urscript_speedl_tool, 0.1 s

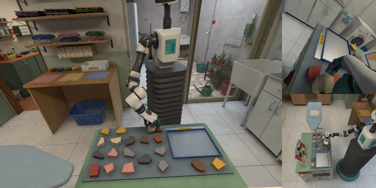R 34 597 621, 1 100 0, 97 -1 -25, 45, tips 15 16 124, 24 77 125, 7 76 125, -10 41 58, -21 39 53. Base. Camera 674, -3 49 87, 100 6 0

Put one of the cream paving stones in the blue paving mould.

speedl(in_tool([-0.032, 0.251, -0.001, 0.02, -0.01, 0.42]), a=5)
rq_move(174)
set_thumb([0.000, 0.000, 0.000])
set_index([0.000, 0.000, 0.000])
set_middle([0.000, 0.000, 0.000])
set_ring([0.000, 0.000, 0.000])
set_little([0.000, 0.000, 0.000])
set_base([0.000, 0.000, 0.00])
